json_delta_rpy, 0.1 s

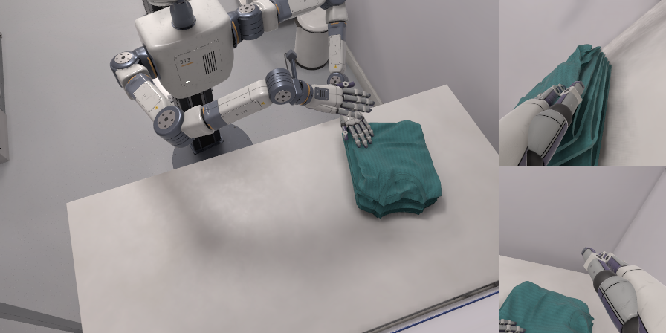R 542 262 384, -2 39 -92, 55 77 31, 30, tips 55 104 74, 27 144 97, 5 154 102, -18 145 97, -40 123 85. L 495 432 5, 45 -5 -89, -88 13 -45, 32, tips 56 -104 75, 27 -145 94, 4 -157 98, -18 -148 93, -40 -124 83. Base. Camera 1057 -245 1333, -43 18 -89, 46 89 -4

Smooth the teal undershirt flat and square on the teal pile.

{"right": {"grip": 0.30}, "left": {"position": {"x": 0.5, "y": 0.1, "z": -2.8}, "grip": 0.18, "middle": {"middle_x": -0.3, "middle_y": 1.5, "middle_z": 1.3}, "ring": {"ring_x": 0.0, "ring_y": 1.4, "ring_z": 1.1}}}
